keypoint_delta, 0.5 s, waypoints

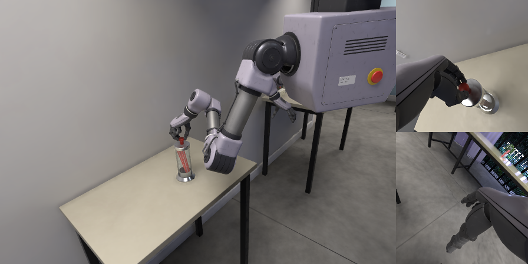R 464 629 1374, -2 100 6, 93 4 -38, 96, tips 15 -12 123, 26 105 124, 5 106 125, -16 106 122, -40 102 103. L -119 540 1037, -1 100 1, 97 1 -23, 17, tips 14 -30 123, 22 -62 125, 5 -63 124, -12 -43 56, -28 -40 51. Base. Camera 763, -3 45 89, 100 8 0

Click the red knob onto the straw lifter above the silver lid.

R501500500500499499500499499 L497490500489501501517501494t506462482i498521492m500520491r500500500l500500500 B500500500
